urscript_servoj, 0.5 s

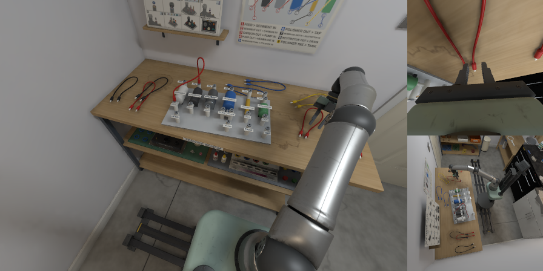R joints 17 64 0 40 2 102 3, 633 -172 850, -42 15 -89, -34 -94 0, 30. Torso joints 420. Base. Camera 2 173 1423, 56 19 -80, 32 -95 0
servoj([0.2887, 1.1237, -0.0076, 0.6929, 0.0309, 1.7882, 0.0541])
rq_move(186)
set_torso([0.420])
set_base([0.000, 0.000, 0.0000])

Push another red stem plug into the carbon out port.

servoj([0.2941, 1.2201, -0.0094, 0.5484, 0.0289, 1.8378, 0.0501])
